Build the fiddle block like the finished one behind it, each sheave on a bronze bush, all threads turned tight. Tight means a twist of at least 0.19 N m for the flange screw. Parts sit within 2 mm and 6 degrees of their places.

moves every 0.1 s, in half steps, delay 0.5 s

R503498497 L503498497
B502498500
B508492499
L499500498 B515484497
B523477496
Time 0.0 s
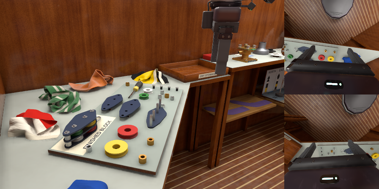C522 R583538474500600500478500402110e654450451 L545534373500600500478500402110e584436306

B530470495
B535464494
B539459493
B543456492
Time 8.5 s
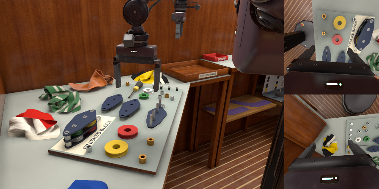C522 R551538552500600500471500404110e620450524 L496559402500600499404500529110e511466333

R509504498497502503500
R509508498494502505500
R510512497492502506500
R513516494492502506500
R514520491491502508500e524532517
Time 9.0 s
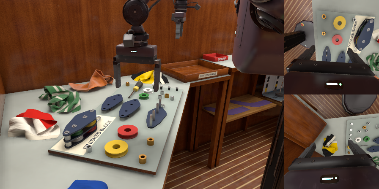C522 R551538552500600499471499404110e620451524 L496559402500600499404500529110e511466333

R510524487489502509500e526540520
R506530482488500510500e525544521
R502534477486498511500e525550521
R496538470484496513500e520556522
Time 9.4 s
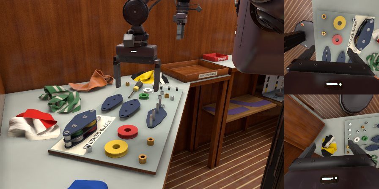C522 R554542552495600493469492405110e624454526 L496558402500600499404500529110e511466333

R488540460482494512500e513560523
R481540451480490514500e509566524
R473540442480488514500e502572524
R466538432481484515500e493572523
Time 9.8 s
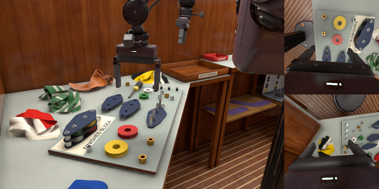C522 R554548549488598484470481406110e631464530 L496558402500600499404500529110e511466333

R458534423481480515500e483574524
R449528415484478515500e472572523
R446522408486474514500e459568523
R445514400487470516500e448560519
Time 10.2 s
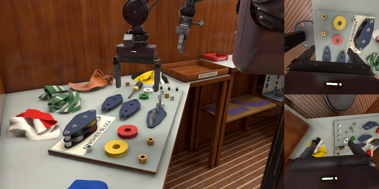C522 R550557539480593469480465409110e634478535 L496559402500600499404500529110e511466333

R446508395490466516500e440556518
R447500394491464515500e432546514
R453494394496462514500e424532511
R458488398501460514500e420516506
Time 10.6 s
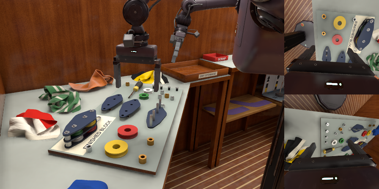C522 R539564521476585453500452412110e628493540 L496559402500600499404500529110e511466333

R466488401504458515500e413510504
R473486409509458514500e415494497
R480486415510460512500e414484495
R488486428514462511500e420472490
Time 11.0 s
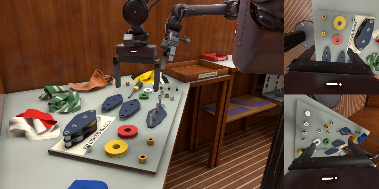C522 R527565498482579442530448420110e614503543 L496558402500600499404500529110e511466333

R492490439519462510500e421462485
R495492453522464511500e427456480
R499494464523466510500e435450478
R502496477523468510500e445444473
